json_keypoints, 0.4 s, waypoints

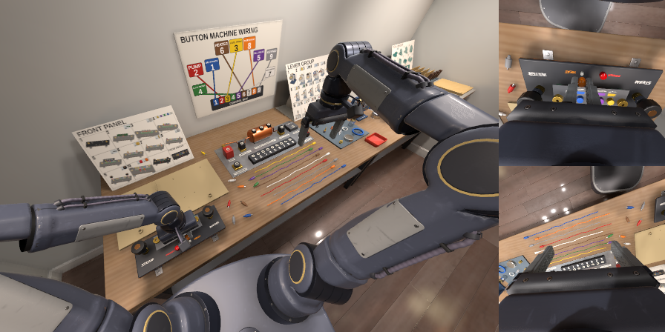R 380 -367 355, 0 0 -100, 0 100 0, 110. L 307 128 85, 0 0 -100, -24 97 0, 15. Base. Camera 45 -25 704, 62 -20 -75, -31 -95 0
{"right": {"points": [380.0, -366.8, 475.4, 379.8, -431.6, 355.3, 379.8, -301.6, 355.5]}, "left": {"points": [306.2, 128.0, 204.8, 302.4, 145.3, 84.9, 310.7, 111.4, 84.8]}, "base": [0.0, 0.0, 0.000]}

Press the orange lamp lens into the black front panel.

{"right": {"points": [380.4, -366.6, 475.3, 380.3, -431.5, 355.2, 380.3, -301.5, 355.4]}, "left": {"points": [303.9, 128.4, 185.0, 302.3, 138.1, 65.0, 306.9, 118.7, 65.0]}, "base": [0.1, 0.2, 0.000]}
